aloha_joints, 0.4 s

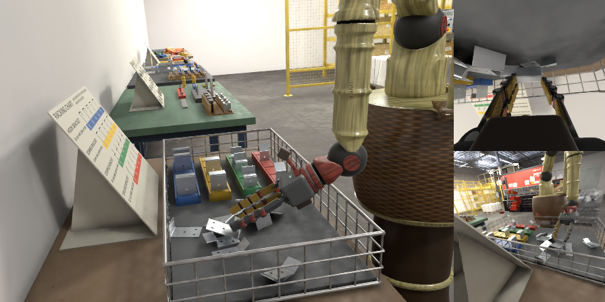R joints -63 37 47 92 -128 59 2, 464 438 72, 85 18 -49, -17 98 7, 55. Torso joints 289. Base. Camera 264 1210 500, 26 -91 -31, -97 -25 -6
[-1.098, 0.640, 0.827, 1.609, -2.230, 1.022, 0.027, 0.42, 0.289, 0.000, 0.000, 0.000]

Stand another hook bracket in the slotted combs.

[-1.053, 0.666, 0.681, 1.591, -1.752, 1.072, -0.319, 0.35, 0.289, 0.000, 0.000, 0.000]
